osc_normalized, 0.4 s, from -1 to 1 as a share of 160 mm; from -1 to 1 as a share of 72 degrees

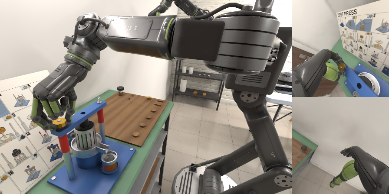R 548 -220 415, 0 0 -100, 100 0 0, 96, tips 15 -12 123, 21 106 124, 4 106 125, -13 107 122, -28 104 102. L 491 595 207, -2 1 -100, -35 -94 0, 20, tips 16 -32 123, 24 -67 125, 6 -67 125, -10 -40 61, -21 -40 55. Base. Camera 193 816 416, 32 -85 -41, -93 -37 4

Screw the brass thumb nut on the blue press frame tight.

[-0.003, -0.001, 0.001, 0.000, 0.000, 0.000, -1.00, 0.000, 0.000, 0.000, 0.000, 0.000, 0.000, 0.000, 0.000, 0.000, 0.000, 0.000, 0.000, 0.000, 0.000, 0.000, -0.003, 0.008, -0.001, -0.017, 0.001, -0.446, 0.89, 0.000, 0.000, 0.000, 0.000, 0.000, 0.000, 0.000, 0.000, 0.000, 0.001, -0.003, -0.019, -0.003, -0.004, -0.015, 0.000, 0.000, 0.000]
